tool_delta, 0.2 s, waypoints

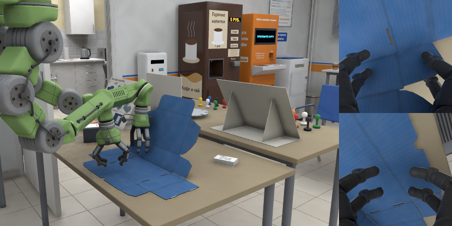R -221 472 1216, 10 99 6, -98 11 -17, 45, tips 18 -33 137, 18 29 131, -18 29 130, -18 -29 130. L -136 462 1404, -8 99 -6, -36 3 93, 85, tips 18 51 146, 18 -51 147, -18 -51 147, -18 51 146. Base. Camera 510, 0 22 98, 100 0 0

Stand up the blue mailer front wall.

R501502514501501486498t500504495i500497499m500497499r500503499 L487502517500499467499t500500501i500500500m500500500r500500500 B500500500
